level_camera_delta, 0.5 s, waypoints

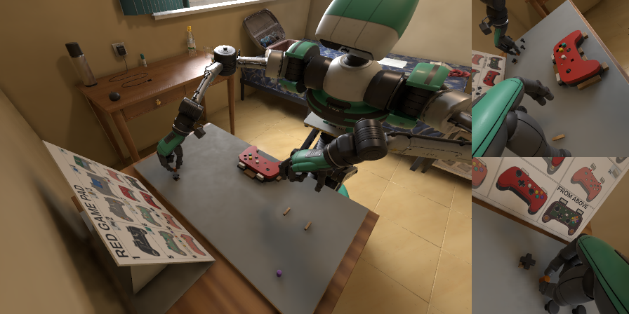R -231 529 540, 0 100 0, -85 0 -52, 0, tips 15 36 125, 16 59 126, 7 43 74, -10 40 66, -21 39 59. L 176 448 396, 0 100 0, 83 0 -55, 78, tips 15 0 124, 24 -93 125, 6 -94 125, -10 -40 66, -21 -39 60. Base. Camera 564, -1 67 74, 100 2 0

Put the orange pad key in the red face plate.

R500492501t501510496i502490496m500500494r500500495l501501495 L500500500500500500501m500500500l500500500 B500500500
